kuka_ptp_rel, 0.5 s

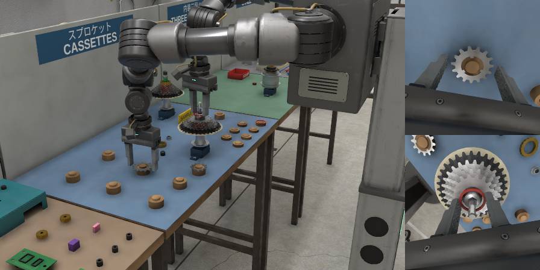R joints 103 -3 -113 96 -66 10 113, 468 9 156, 0 0 -100, 97 -25 0, 40. L joints 89 20 -121 82 -58 3 65, 562 209 30, 0 0 -100, 100 4 0, 77. Torso joints 825. Base. Camera -190 1253 648, 43 -82 -38, -89 -46 0

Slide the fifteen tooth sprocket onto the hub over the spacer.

R: PTP_REL {A1 -0.74, A2 -0.09, A3 -0.40, A4 -0.39, A5 0.24, A6 -0.59, A7 -0.30}
R: GRIP(30.3)
L: PTP_REL {A1 -0.03, A2 0.04, A3 0.02, A4 -0.10, A5 0.01, A6 0.02, A7 -0.11}
L: GRIP(49.9)
